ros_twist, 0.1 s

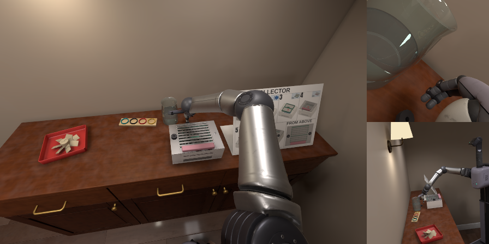R 594 -391 903, -1 0 -100, 75 -66 -1, 41, tips 12 13 104, 20 66 105, 6 66 105, -8 34 55. Base. Head -33 46. Camera 118 -47 1485, 58 -38 -72, -55 -83 0

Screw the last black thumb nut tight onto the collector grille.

twist: {linear: {x: 0.004, y: 0.005, z: -0.089}, angular: {x: 0.00, y: 0.00, z: 0.00}}
gripper: {position: 0.041}
thumb: {thumb_x: 0.000, thumb_y: 0.000, thumb_z: 0.000}
index: {index_x: 0.000, index_y: 0.000, index_z: 0.000}
middle: {middle_x: 0.000, middle_y: 0.000, middle_z: 0.000}
ring: {ring_x: 0.000, ring_y: 0.000, ring_z: 0.000}
cmd_vel: {linear: {x: 0.000, y: 0.000}, angular: {z: 0.00}}
head: {pan: 0.00, tilt: 0.00}
